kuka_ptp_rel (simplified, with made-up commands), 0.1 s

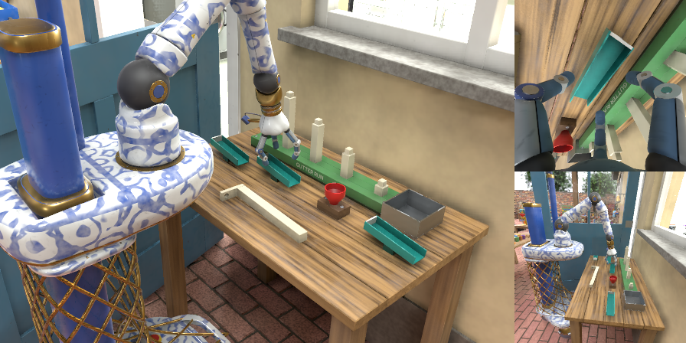R joints -7 46 1 115 -24 8 34, 517 51 89, 21 -1 -98, 98 -6 21, 84, tips 0 -50 146, 44 25 147, -43 25 146. Torso joints 582. Base. Camera -445 -968 800, 57 66 -48, 76 -65 1

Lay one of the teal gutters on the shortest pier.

PTP_REL {A1 -0.33, A2 1.66, A3 -0.49, A4 -0.90, A5 0.03, A6 -0.86, A7 0.07}
GRIP(84.4)
